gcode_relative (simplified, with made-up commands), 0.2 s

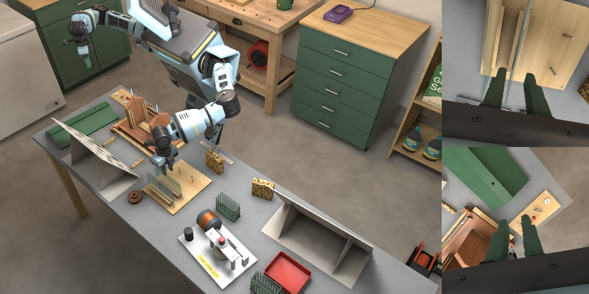R 408 -374 316, 0 0 -100, -54 -84 0, 19. L 556 401 170, 0 0 -100, -100 -1 0, 26. Base. Camera 1178 1343 1440, -50 -49 -72, -68 73 -3

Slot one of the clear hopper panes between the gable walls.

T2 G91 G1 X0.7 Y-0.6 Z-12.6
